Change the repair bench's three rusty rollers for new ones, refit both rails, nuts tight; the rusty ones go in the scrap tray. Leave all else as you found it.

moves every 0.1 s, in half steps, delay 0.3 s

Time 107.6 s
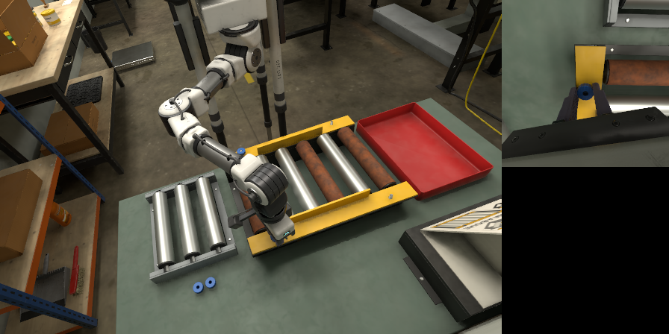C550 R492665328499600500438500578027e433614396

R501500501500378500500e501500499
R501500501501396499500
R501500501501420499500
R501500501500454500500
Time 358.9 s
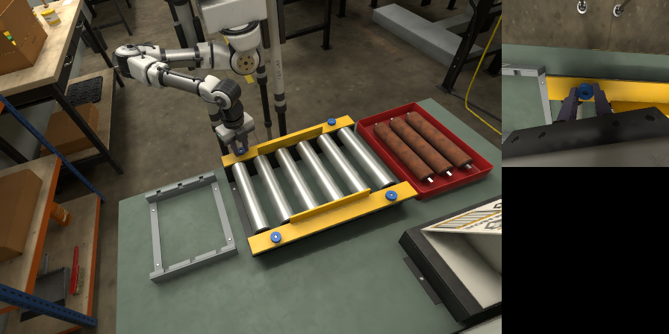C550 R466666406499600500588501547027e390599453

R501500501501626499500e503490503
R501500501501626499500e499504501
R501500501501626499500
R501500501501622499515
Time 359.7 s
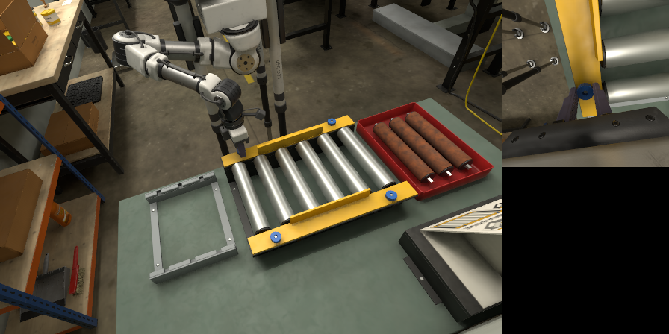C550 R466666406500600500527500404027e392589454

hold
hold
hold
hold
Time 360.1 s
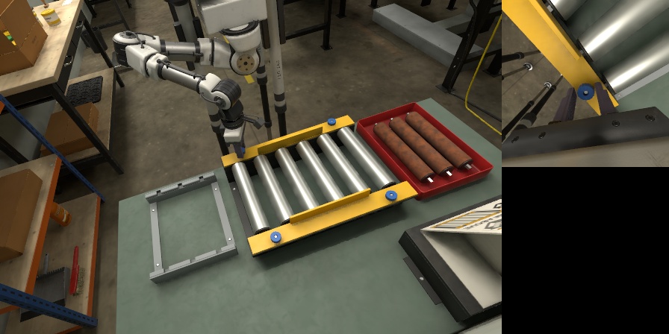C550 R467666406500600500489500401035e392590454

R500500500500456500500
R501500499500412500500
R501500499499386499500
R500500500499378499500e491536497
R499500501500374500500
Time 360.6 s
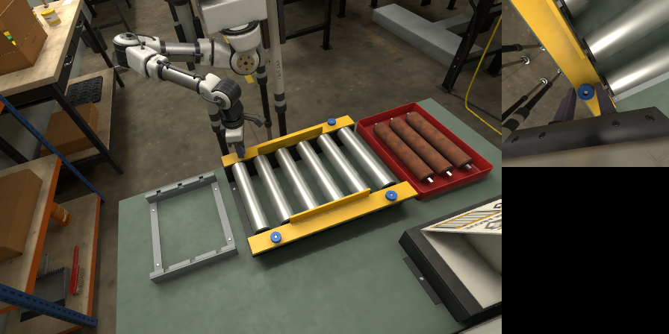C550 R467666406500600500510500400035e391591454

R500500500500374500500e496528493
R500500500500376500500
R500500500500376500500
R501500501500374500500e498526493
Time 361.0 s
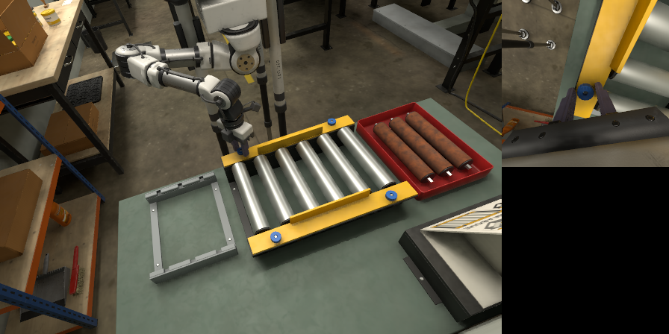C550 R467666406500600500588500453035e389601453

R500500500499374499500
R500500500499376499500
R500500500499376499500e498528496
R500500500499374501500
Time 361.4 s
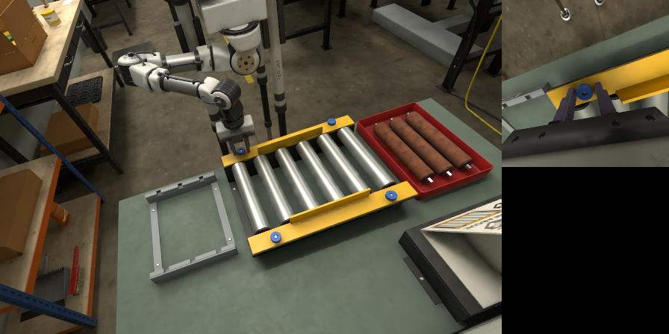C550 R467666406500600500596500529035e389606452

R500500500499374501500e501516493
R500500500500374500500
R500500500500376500500
R500500500499376499500e500524497
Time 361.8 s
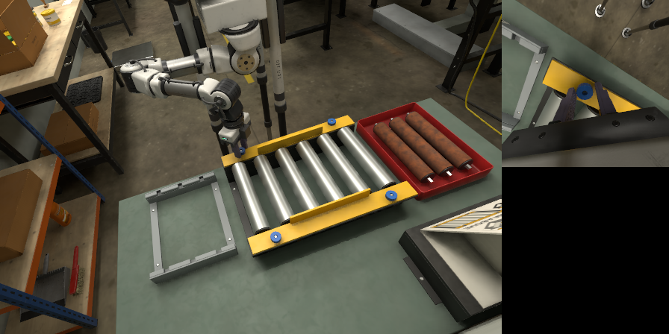C550 R467666406500600500526500597035e388613451

R500502500499376499500
R500500500500374500500
R500502500499374501500e500518494
R500500500497374500500
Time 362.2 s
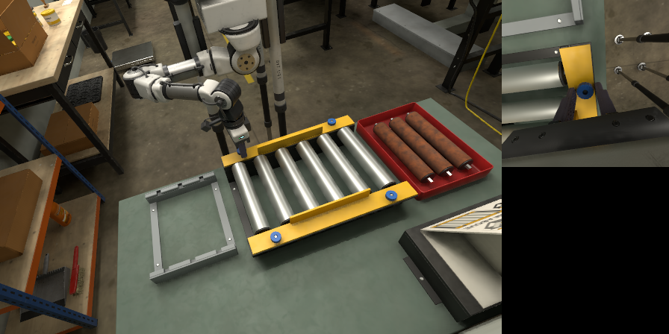C550 R467666406500600500451500587035e388617450

R500500500499376499500e501516501
R500498500500376500500e497480503
R500500500500378500480e497470503
R500502500500396500500
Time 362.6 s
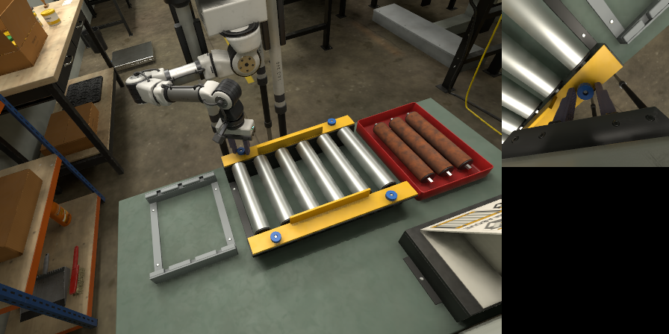C550 R467666406500600500400500504035e388622449

R501498499499426499500
R500500500500498500500
R501500501501568499500e499488501
R501500501500610500500
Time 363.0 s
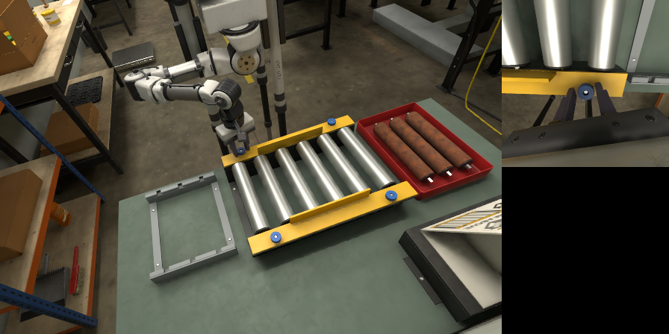C550 R467666406500600500420500440032e388619450

R501500501500622500500e499474504
R501500501501626499500
R501500501503626500500e501472501
R501500501503626500500
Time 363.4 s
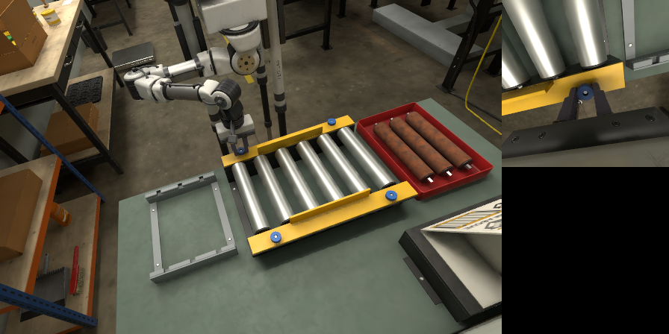C550 R466666406500600499400500495026e388617450

R501500501501626499500
R501500501500626500500e502472504
R503500503503624500500
R503500503501624499500
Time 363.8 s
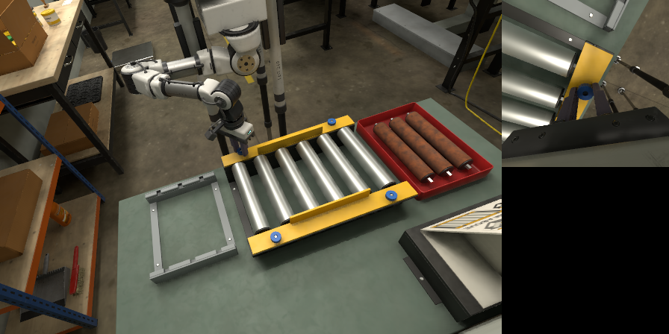C550 R466666406500600500426500567026e388613451

R501500501501626499500e504470504
R501500501503626500500
R501500501503626500500
R501500501501626499500e509470503
